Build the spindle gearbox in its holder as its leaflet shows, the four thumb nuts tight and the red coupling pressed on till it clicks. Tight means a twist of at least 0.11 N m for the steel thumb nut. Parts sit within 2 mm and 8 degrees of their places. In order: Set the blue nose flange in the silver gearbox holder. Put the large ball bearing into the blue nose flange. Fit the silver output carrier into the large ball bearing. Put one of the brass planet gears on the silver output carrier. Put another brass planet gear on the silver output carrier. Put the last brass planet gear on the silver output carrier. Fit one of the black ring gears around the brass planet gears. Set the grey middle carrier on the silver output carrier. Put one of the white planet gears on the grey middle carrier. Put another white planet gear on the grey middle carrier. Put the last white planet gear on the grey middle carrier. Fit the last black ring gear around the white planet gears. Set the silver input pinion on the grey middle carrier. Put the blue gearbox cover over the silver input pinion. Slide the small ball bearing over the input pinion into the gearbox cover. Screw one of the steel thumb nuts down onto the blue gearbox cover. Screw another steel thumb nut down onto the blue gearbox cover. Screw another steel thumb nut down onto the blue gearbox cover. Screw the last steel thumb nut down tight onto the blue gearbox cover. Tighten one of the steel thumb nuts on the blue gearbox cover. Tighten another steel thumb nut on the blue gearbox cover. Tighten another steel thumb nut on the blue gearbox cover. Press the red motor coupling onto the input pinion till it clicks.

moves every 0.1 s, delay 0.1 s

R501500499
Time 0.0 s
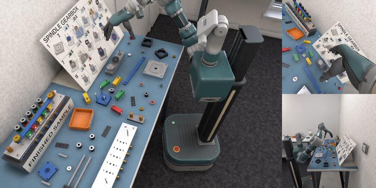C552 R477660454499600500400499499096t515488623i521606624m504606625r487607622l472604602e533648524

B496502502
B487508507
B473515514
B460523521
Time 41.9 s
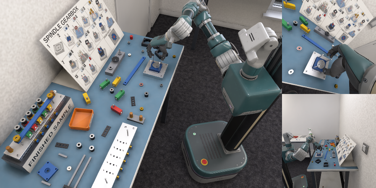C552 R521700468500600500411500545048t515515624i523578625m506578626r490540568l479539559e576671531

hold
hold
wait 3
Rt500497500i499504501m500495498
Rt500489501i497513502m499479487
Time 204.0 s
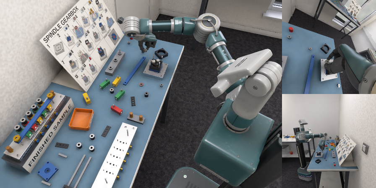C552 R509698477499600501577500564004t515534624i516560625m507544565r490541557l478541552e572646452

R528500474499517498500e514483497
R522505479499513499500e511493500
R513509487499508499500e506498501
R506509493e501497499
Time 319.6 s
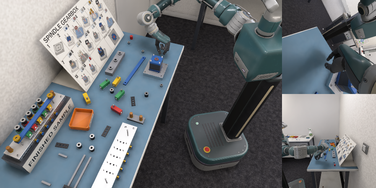C552 R531721499497596474599500489002t515535624i516559625m506544571r490541562l479540557e572653554

R507507523501503500500m500500502r500500502
R504510513501502500500m500500502r500500502
R503510505m500500502r500500502l501500501
R502507501
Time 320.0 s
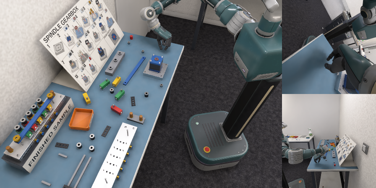C552 R534723509495597474599500484003t515534624i516559625m507544573r490541565l478540559e579657560

hold
hold
hold
R500493497t500494500i499506500
R499487493500499500500t500492500i499509500
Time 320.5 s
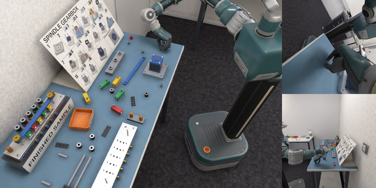C552 R534725510495597475599500483003t515534624i516559625m507544574r490541566l479539559e579657560

R496484483500498500500
R494486474500497500500i500504500
R492489469500496500500
R492493469500496500500
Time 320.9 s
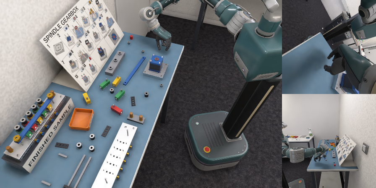C552 R532720504496597475599500486014t515526624i515567625m507544574r490541566l479539559e575655557

R493495472500497500500e481492482
R495497476500497501500e484493484
R497497483
R498498489
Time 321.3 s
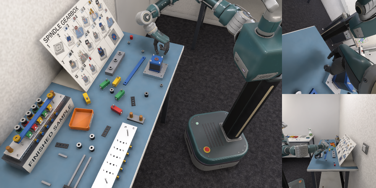C552 R529718493497597475600500491015t515526624i515568625m507544574r490541566l479539559e568652550

R499499495500499500500
R500499497
hold
hold
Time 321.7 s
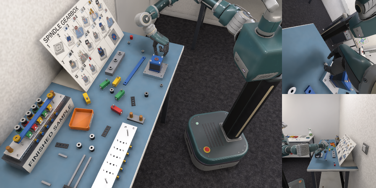C552 R528718490498597475600500492015t515526624i515568625m507544574r490541566l479539559e566651548

hold
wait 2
R501505496
R501510493500499500500
R501513490500498500500
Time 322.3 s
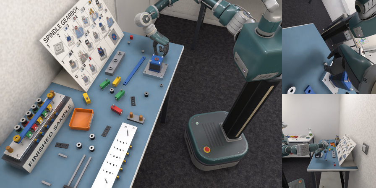C552 R528718490498597474600500492015t515526624i515568625m507544574r490541566l479539559e566651548

R501513490
R502511491500499500500
R502509493500499500500
R502505496
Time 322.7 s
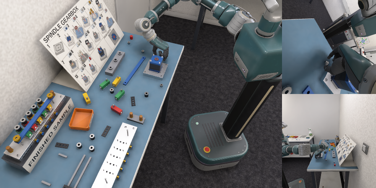C552 R528724486498597474600500494015t515526624i515568625m507544574r490541566l479539559e563653546

R501502498
hold
Rt500503500i500497500
Rt500509500i500492500
